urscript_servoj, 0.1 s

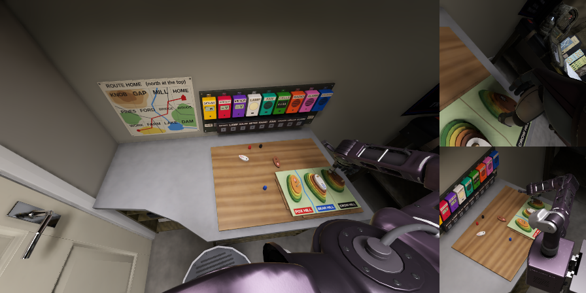R joints 62 93 -100 90 47 -59 112, 295 -611 124, 0 1 -100, 0 -100 -1, 45, tips 12 10 104, 18 68 106, 3 68 106, -11 69 102, -23 70 92. Torso joints 783. Base. Head -17 50. Camera 123 -27 680, 62 -19 -77, -29 -96 0
servoj([1.0787, 1.6201, -1.7388, 1.5732, 0.8268, -1.0294, 1.9629])
rq_move(112)
set_thumb([0.012, 0.010, 0.104])
set_index([0.018, 0.068, 0.106])
set_middle([0.003, 0.068, 0.106])
set_ring([-0.011, 0.069, 0.102])
set_little([-0.023, 0.070, 0.092])
set_torso([0.783])
set_base([0.000, 0.000, 0.0000])
set_head([-0.2967, 0.8715])

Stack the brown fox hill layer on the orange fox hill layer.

servoj([1.1074, 1.5133, -1.6865, 1.6031, 0.8370, -1.2073, 2.0493])
set_index([0.018, 0.069, 0.106])
set_middle([0.003, 0.069, 0.106])
